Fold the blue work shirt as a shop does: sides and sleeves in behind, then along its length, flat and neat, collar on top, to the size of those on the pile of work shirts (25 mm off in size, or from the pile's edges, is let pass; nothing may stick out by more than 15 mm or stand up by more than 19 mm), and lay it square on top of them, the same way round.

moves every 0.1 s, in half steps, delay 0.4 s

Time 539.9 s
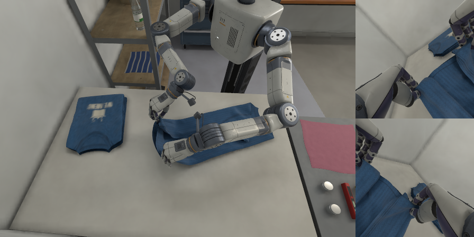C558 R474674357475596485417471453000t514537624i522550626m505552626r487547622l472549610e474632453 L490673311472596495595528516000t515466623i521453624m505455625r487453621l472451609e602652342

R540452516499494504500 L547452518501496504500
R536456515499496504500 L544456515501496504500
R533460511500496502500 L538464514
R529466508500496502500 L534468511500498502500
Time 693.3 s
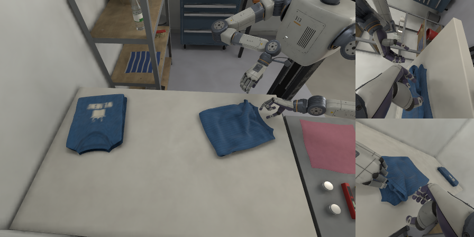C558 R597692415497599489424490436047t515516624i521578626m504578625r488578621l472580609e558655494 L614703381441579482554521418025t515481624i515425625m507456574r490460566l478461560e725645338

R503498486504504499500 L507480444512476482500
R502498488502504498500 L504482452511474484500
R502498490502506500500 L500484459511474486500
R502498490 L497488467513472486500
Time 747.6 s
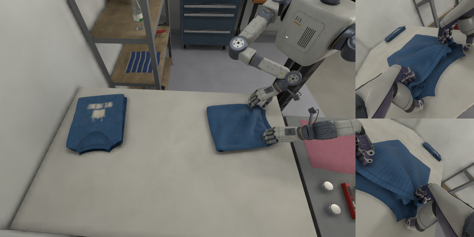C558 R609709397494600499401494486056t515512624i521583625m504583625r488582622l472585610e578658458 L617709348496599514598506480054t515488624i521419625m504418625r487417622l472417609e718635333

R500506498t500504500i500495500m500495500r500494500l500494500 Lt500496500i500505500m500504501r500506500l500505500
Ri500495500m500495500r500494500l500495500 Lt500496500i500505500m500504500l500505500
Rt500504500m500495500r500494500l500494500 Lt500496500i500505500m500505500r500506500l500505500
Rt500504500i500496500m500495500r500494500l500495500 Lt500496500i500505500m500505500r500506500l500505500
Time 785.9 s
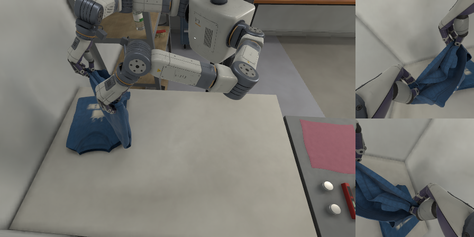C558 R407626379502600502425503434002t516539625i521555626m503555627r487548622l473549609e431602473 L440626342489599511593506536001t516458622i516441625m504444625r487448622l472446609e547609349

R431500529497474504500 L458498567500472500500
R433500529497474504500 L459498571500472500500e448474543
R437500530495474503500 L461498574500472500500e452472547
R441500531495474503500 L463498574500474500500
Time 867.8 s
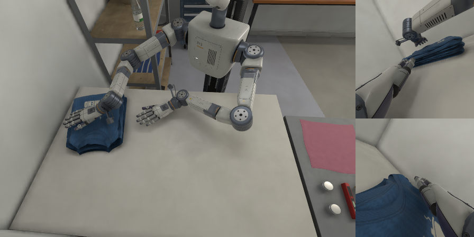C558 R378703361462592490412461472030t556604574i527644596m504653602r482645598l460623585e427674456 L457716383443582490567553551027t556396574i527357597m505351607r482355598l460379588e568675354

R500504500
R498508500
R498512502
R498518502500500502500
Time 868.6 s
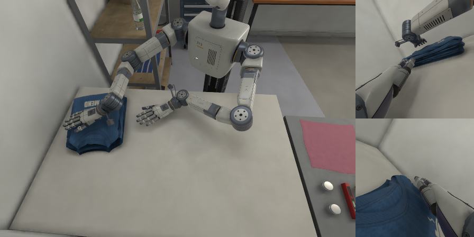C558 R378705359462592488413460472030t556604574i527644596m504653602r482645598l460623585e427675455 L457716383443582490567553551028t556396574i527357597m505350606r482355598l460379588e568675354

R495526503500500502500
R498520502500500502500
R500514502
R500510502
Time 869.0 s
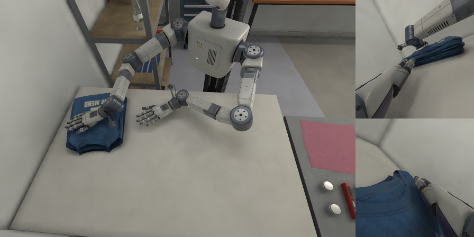C558 R377710360460591487414458472030t556604574i527644596m504653602r482645598l460623585e428678456 L457716383443582490567553551028t556396574i527357597m505350606r482355598l461381589e568675354

hold
hold
hold
R500504500
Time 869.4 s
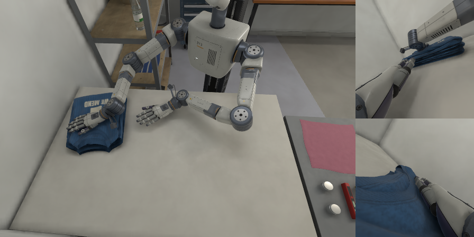C558 R376714360459590487414457472030t556604574i527644596m504653602r482645598l460623585e428680457 L457716383443582490567553551028t556396574i527357597m505350606r482355598l461379588e568675354

R500512500
R500516500
R498518500
R498518500500500500500
R500516500i500499501
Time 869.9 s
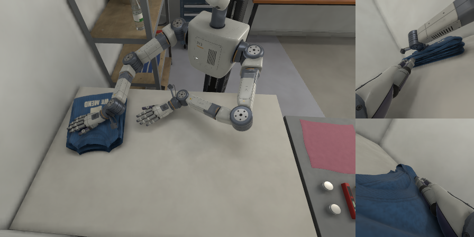C558 R376715360459590487414457472030t556604574i527644596m504653602r482645598l460623585e428680457 L457716383443582490567553551028t556396574i527357597m505350606r482355598l461379588e568675354

R500516502r501500500
R498518502t500499502
Rm501500500
R500520500r500499500l500498502
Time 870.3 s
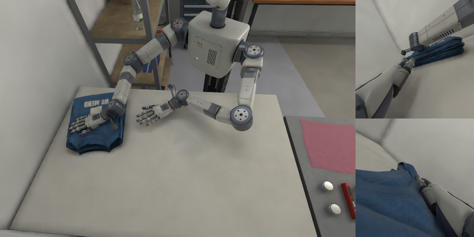C558 R376717360458590486415456472029t555605573i527644596m504653602r482645597l460624584e429682457 L457716383443582490567553551028t556396574i527357597m505350606r482355598l461379588e568675354

Rt500498503 Ll500501501
R498520502 Ll499498497
R498522502t501498503m500499500
Rt501498503
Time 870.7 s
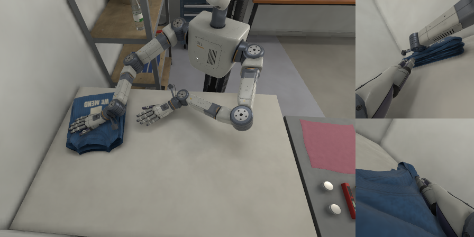C558 R376717360458590486415456472029t555605573i527644596m504654602r483645597l460624584e429682457 L457716383443582490567553551028t556396574i527357597m505350606r482355598l461379588e568675354

Rm500500499l500498503
Rt501498503
Rm500501500l500497503
Rt501497504i500499502r499500501l500497503
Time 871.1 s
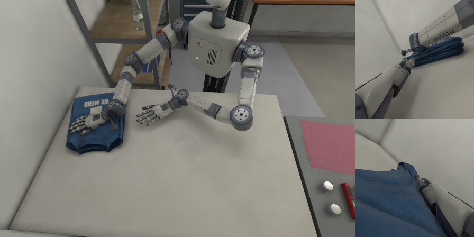C558 R376717360458590485415456472028t555605574i527644596m505653602r483645597l460624584e429682457 L457716383443582490567553551028t556396574i527357597m505350606r482355598l460380588e568675354

Rt502497504
R498504500500500500500t501497504i500498502m500499501
R498506500502500498500i501500500
R498510502t501498502i500500499
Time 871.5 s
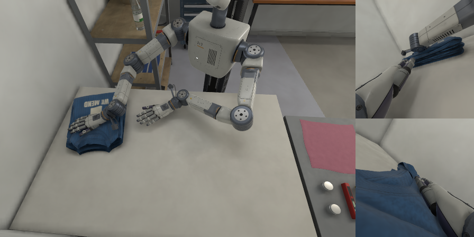C558 R376717360458590485415456472029t555604574i527644596m505654601r483645597l460623585e429682457 L457716383443582490567553551028t556396574i527357597m505350606r482355598l460379588e568675354

R499500504i500499500
R500490502i500499500
R500478500t501499501
R500470500i500501499 Ll500498497
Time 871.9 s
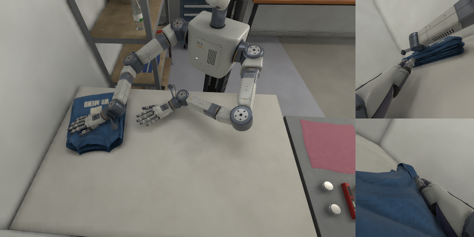C558 R376716360458590485415456472030t555603576i527644597m505653602r482645598l460622586e429682457 L457716383443582490567553551028t556396574i527357597m505350606r482355598l460379588e568675354

R500466498502490498500t500501499l500501499
R503468495503480495500t499502498l500502498
R509472487504474493500
R515474478506472493500
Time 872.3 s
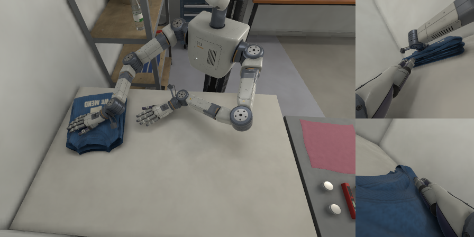C558 R376713360459590486415456472031t556602577i527643597m505653602r482645598l460621587e428681457 L456716383443582490567553551028t556396574i527357597m505350606r482355598l460379588e568675354

R518478473505474495500t501500499
R520482471503476495500
R518486473501478494500t499500500
R517490475503482496500
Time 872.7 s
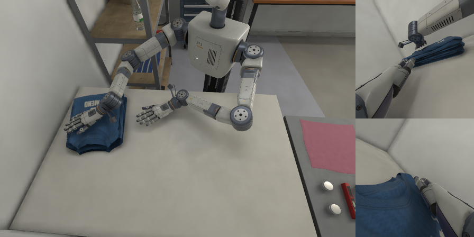C558 R378707358465592483418461458030t556604575i527643596m505653602r482645598l460623585e426678460 L456716383443582490567553551028t556396574i527357597m505350606r482355598l461379588e568675354

R517494479503486496500e502486490
R514496480500488498500
hold
Lm500501500
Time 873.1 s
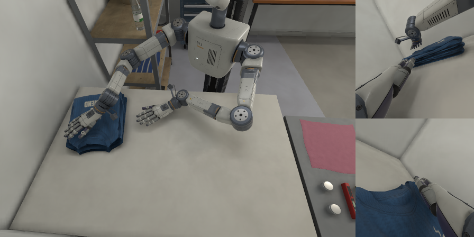C558 R382703352471594480426465443029t556604574i527643596m505653602r482645598l460623585e425675459 L457716383443582490567553551028t556396574i527357597m505350606r482355598l461379588e568675354

R500500500500500498500 Lm500497496
R500500500
hold
hold
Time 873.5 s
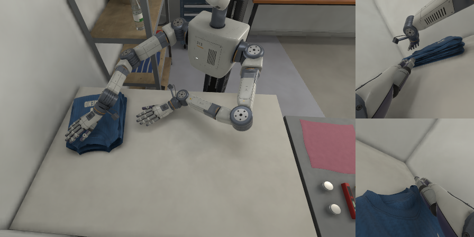C558 R384702349474594479429466438029t555604575i527643596m505653602r482645598l460623585e426673457 L457716383443582490567553551028t556396574i527357597m505350606r482355598l461379588e568675354

R498504500
R498510500500500502500
R498518500498500502500
R498524502497500504500
R496528501495500503500
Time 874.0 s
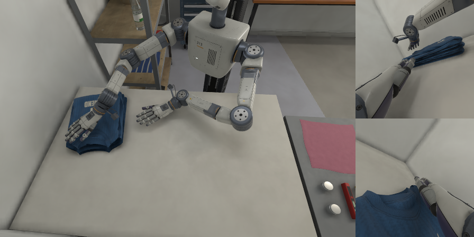C558 R384702349474594479429467438029t555604575i527643596m505653602r482645598l460623585e426673457 L457716383443582490567553551028t556396574i527357597m505350607r482355598l461379588e568675354

R496532499495500503500 Ll500501501
R496530499497500504500 Ll499498497
R496524499497500504500
R498518502498500502500
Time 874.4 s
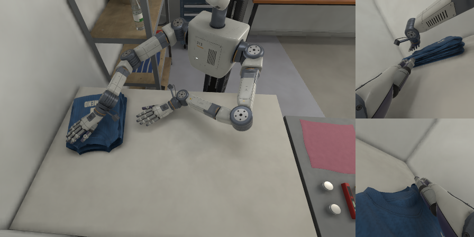C558 R384706349473594478429465438029t555604575i527643596m505653602r482645598l460623585e426675457 L457716383443582490567553551028t556396574i527357597m505350606r482355598l461379588e568675354

R498512502
hold
Ll500498497
hold
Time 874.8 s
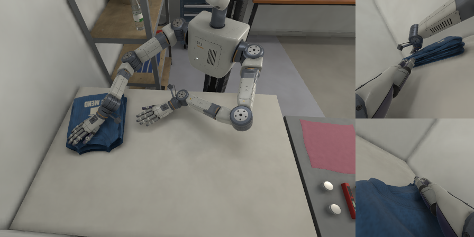C558 R383712349471592475430462439029t555604575i527643596m505653602r482645598l460623585e427679458 L457716383443582490567553551028t556396574i527357597m505350606r482355598l460380589e568675354

hold
R500506500
R500514500
R500520500
R500518500r501500500
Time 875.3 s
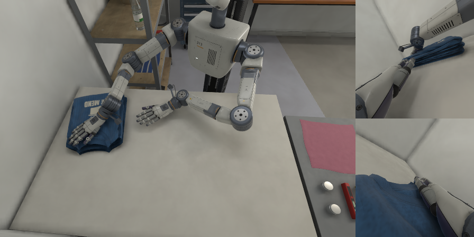C558 R383713349471592475431461439029t555604575i527643596m505653602r482645598l460623585e427679459 L457716383443582490567553551028t556396574i527357597m505350606r482355598l461380588e568675354

R500516500
R500516500i500500501
R498514500500500498500
R498514500t501500500r500497503
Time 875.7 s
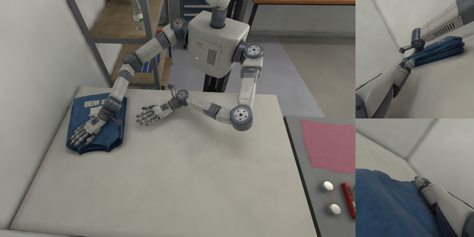C558 R383716349470592474431461439030t555604575i527644596m505654602r482646596l460623585e427680459 L457716383443582490567553551028t556396574i527357597m505350606r482355598l461380588e568675354

R500516500i500498502l500498502
R500518500m500498502r500497504
Ri500498502
R500518500r501496505
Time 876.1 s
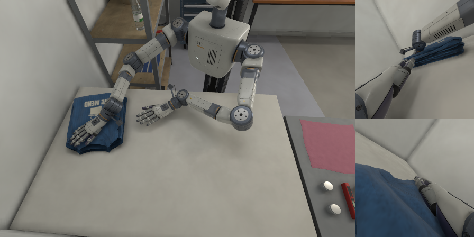C558 R383717349469591473431459440031t555604575i527645596m505654601r482647595l460624584e428681459 L457716383443582490567553551028t556396574i527357597m505350606r482355598l461380588e568675354

R500520500i500497503m499498503r501495505l500497503
Rt499501500m499497503r501495505
R500520500r501495506
Rt500500499i500497503m500497503r501495506l500497503
